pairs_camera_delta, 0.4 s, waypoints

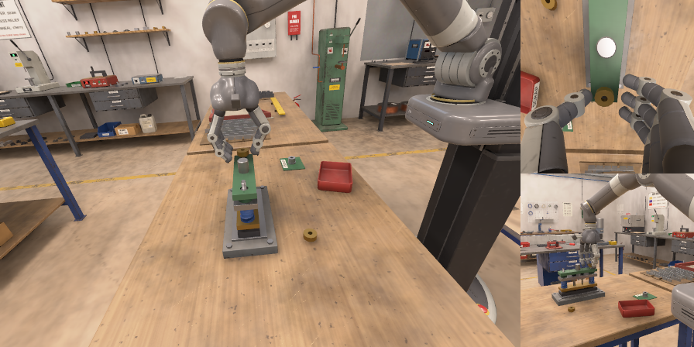R -50 -66 615, 6 88 48, -100 9 -3, 47, tips 0 -37 176, 30 32 178, 0 33 178, -30 32 178. Camera 1261, -7 -87 -48

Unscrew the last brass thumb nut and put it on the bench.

position x=+6 y=+0 z=-1 rotation rx=+0.1 ry=+0.0 rz=-0.3 grip=-2 thumb thumb_x=+0 thumb_y=+3 thumb_z=+0 index index_x=+0 index_y=-2 index_z=+0 middle middle_x=+0 middle_y=-1 middle_z=+0 ring ring_x=+0 ring_y=-2 ring_z=+0
